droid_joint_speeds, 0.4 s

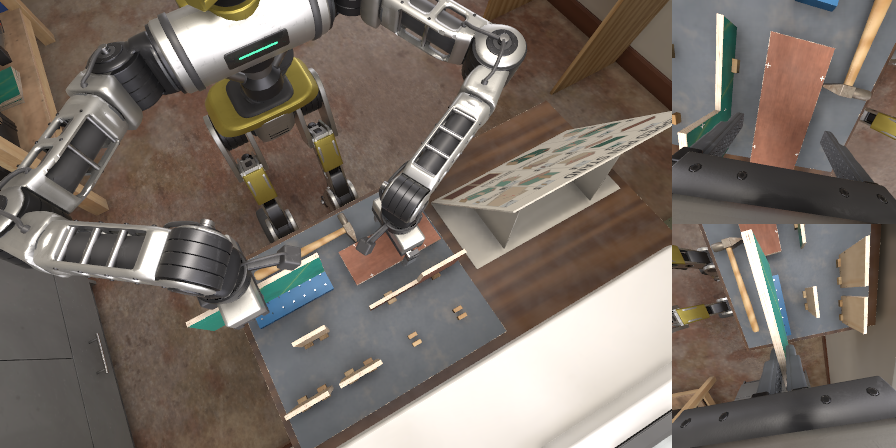R joints 101 40 -83 92 -81 104 -38, 469 -189 266, 0 0 -100, 100 1 0, 8. L joints 86 28 -95 93 -94 83 -24, 457 90 90, 0 0 -100, -100 0 0, 105. Torso joints 384. Base. Camera 621 -86 806, -33 11 -94, 47 88 -6

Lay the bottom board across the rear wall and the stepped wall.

[0.00, 0.00, 0.00, 0.00, 0.00, 0.00, 0.00, 1.00, -0.17, -0.04, -0.09, -0.09, -0.15, -0.16, -0.01, 0.05, 0.000, 0.000, 0.000, 0.000]
